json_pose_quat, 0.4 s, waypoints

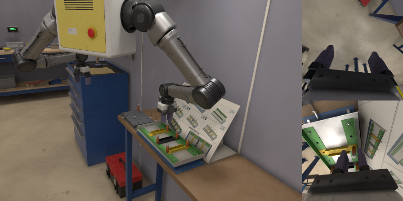R 276 -222 98, 1 0 -100, 86 -50 1, 26. L 264 410 210, 0 0 -100, 0 -100 0, 94. Base. Camera -724 -710 625, 81 48 -35, 52 -85 3
{"right": {"position": [0.276, -0.222, 0.098], "rotation": [0.002, 0.867, 0.498, 0.003], "gripper": 0.026}, "left": {"position": [0.264, 0.410, 0.210], "rotation": [0.000, 1.000, 0.000, 0.000], "gripper": 0.094}, "base": [0.000, 0.000, 0.000]}

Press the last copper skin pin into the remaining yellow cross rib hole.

{"right": {"position": [0.349, -0.083, 0.121]}, "left": {"position": [0.264, 0.411, 0.211]}}
